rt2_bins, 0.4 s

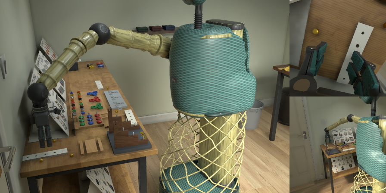R 933 92 54, 0 0 -100, 13 99 0, 60. Base. Camera 1031 1365 711, -40 -84 -36, -90 44 -3

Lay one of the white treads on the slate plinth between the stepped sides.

0 124 158 127 130 128 128 119 128 128 128
